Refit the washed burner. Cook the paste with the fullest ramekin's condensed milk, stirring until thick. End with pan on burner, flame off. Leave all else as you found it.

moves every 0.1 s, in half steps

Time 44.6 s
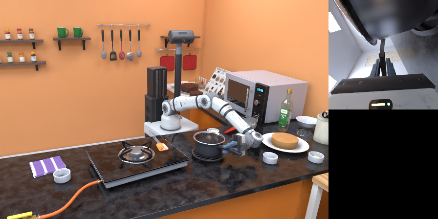C519 R575664557416499445506599489014e572630658

hold
hold
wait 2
R500486503
R500470503
R498452501
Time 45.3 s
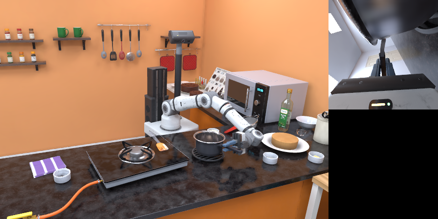C519 R575660557416499445507599487014e571628658

R498444501
R498442501
R500448503505500504500
R500468503
R500488500
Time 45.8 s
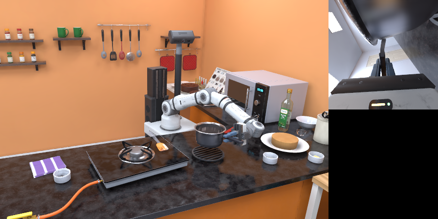C519 R575649557416499445507599488014e570623660

hold
hold
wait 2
R500496503505500504500
hold
hold
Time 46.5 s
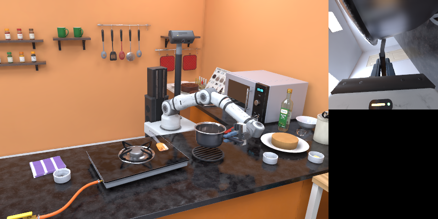C519 R575649557416499445506599488014e570623660

R498496501
hold
hold
R498476501
R494456499
R478446491
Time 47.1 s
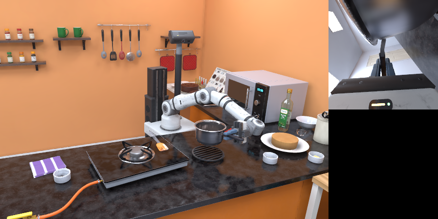C519 R575644557416499445506599489014e569621661

R459450478
R433464463504502502500
R414478454504504502500
R403484452
R398482456504504502500
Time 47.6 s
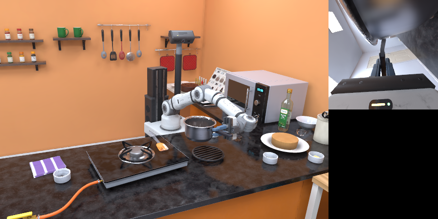C519 R556636546416499446506599489014e559617657

R396482460504504502500
R396484460504504502500
R394484464504504502500
R392482468504504502500
R391482474504504502500
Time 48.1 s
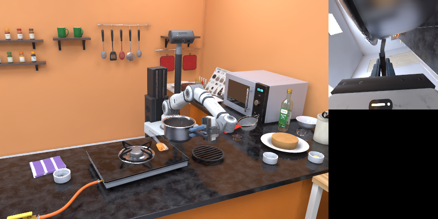C519 R527632535414499449506599488014e545615651

R391482476504504502500
R389482480504504502500
R388482483504504502500
R389482488504504502500
R390484492504504502500
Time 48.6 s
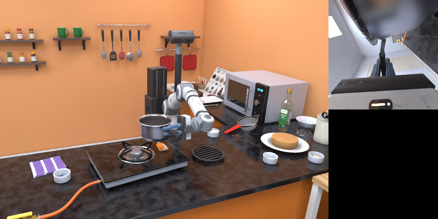C519 R497628529413499451506599488014e531613649

R395488496504504502500
R404496498504504502500
R431518501504504502500
R460542502
R486550501
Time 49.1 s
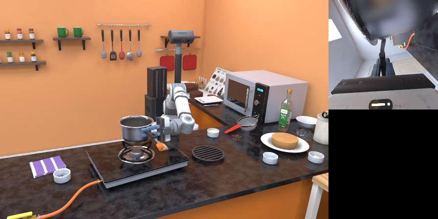C519 R475632528412499453506599488014e521613647

R496542501
R501524502
hold
hold
hold
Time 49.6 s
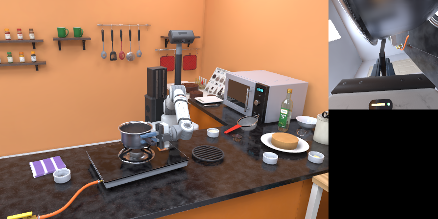C519 R475638528411499454506599488014e521615646

hold
R498498501
R500500500
R499504498
R499506498
R500508500
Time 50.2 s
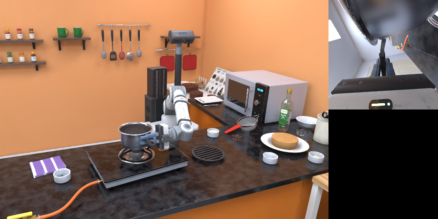C519 R474640528411499454506599488014e521616645

R500508500
R501508502
R500506503
R500506503
R500506500
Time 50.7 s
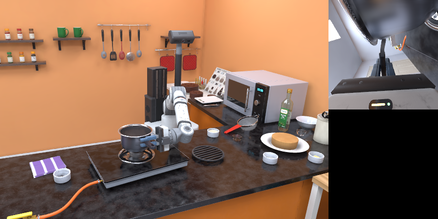C519 R475642528411499454505599488014e521617645

R500508500
R500508500
R498494501501500502500
R498494501
hold
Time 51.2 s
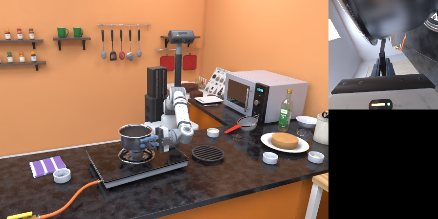C519 R475643528411499454505599489014e521618645

hold
hold
hold
R501498502497500500532
hold
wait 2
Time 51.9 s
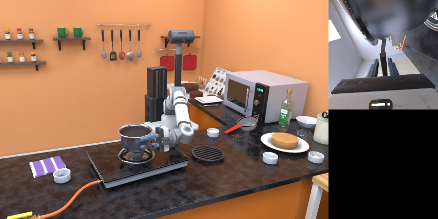C519 R475643528411499454505599488031e521618645

hold
hold
hold
hold
R520500510500500500540
R541500522500500500540
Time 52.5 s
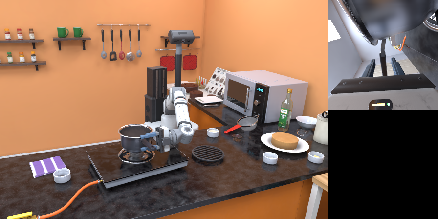C519 R476643528411499454505599488046e521617645

R553500528500500500540
R550500528500500500540
R549500526502500499535
R553502528
R560504530504500499500
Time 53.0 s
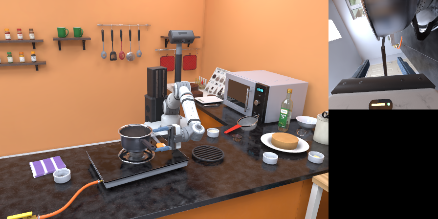C519 R490643536411499454505599488086e528611650

R569508533512496499500
R584512540523492501500
R596518549531488502500
R605522554537484503500
R606522563541482502500
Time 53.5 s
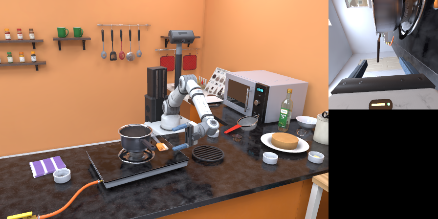C519 R514647548416510447504599512094e538601660

R604522570542482504500
R602522574542480506500
R597524578542478506500
R593522583542478506500
R590520588540476508500
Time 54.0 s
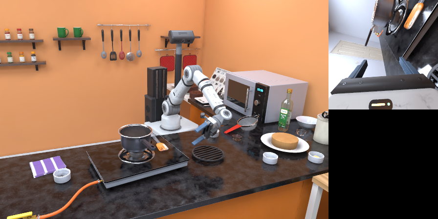C519 R542653569426528438492587549094e546589676

R586520593539474509500
R581520599539474509500
R578520602540472510500
R572518604540470510500
R565516609538470512500
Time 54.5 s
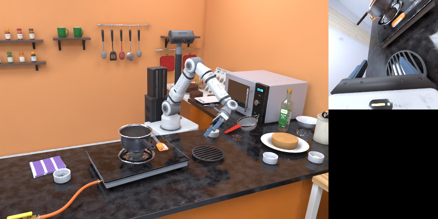C519 R564658596440545434469562572094e548580694

R560516612536468511500
R555516616536466511500
R549514618536466511500
R543514620537464513500
R539514623534460512500
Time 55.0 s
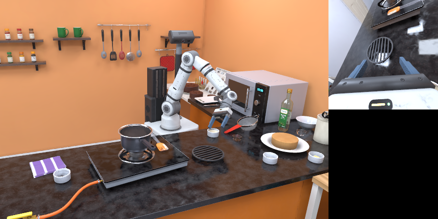C519 R578662628455561435439532573094e543572711

R533512625534460512500
R524510627534458512500
R519512623533456511500
R510518612529456509500
R502526588523460508500
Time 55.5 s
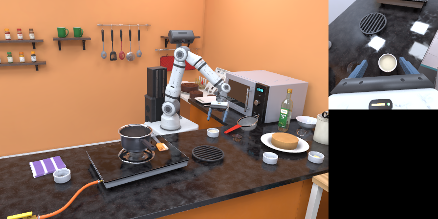C519 R584666661473575440412506547094e530567726

R495538536516476505500
R491542492
R496528481
hold
R498498501
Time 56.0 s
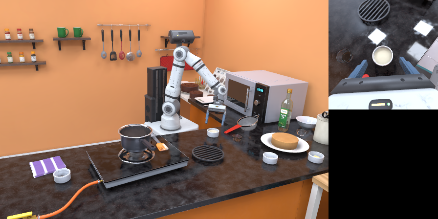C519 R583673664477579443408501538094e530567726

R500500500
R500500500500498500500
R500500500
R499506496
R498516487
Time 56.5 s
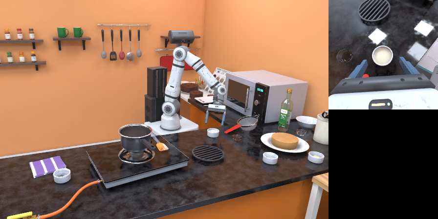C519 R583674664478579443407501537094e530567726

R495528479
R491536474
R491538472
R491536474
R491532477
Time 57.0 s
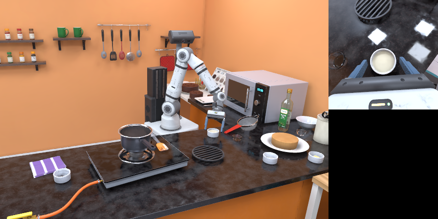C519 R580683657477579443407501537094e536569721

R493524483
R497514490
R498506497
hold
R500498500
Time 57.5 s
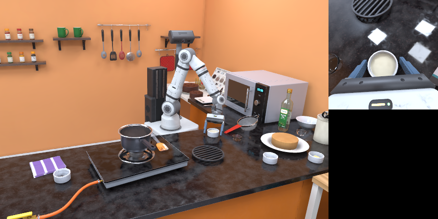C519 R579687655478579443407501537094e539570719

hold
R500500500500500500493
hold
hold
R500498500500500500493
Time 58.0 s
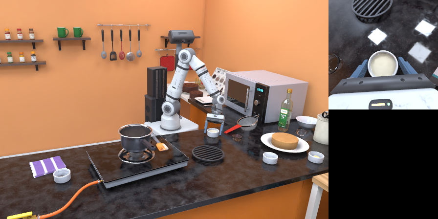C519 R579687655478579443407501537087e539570719

hold
R500500500500500500493
hold
R500500500500500500493
hold
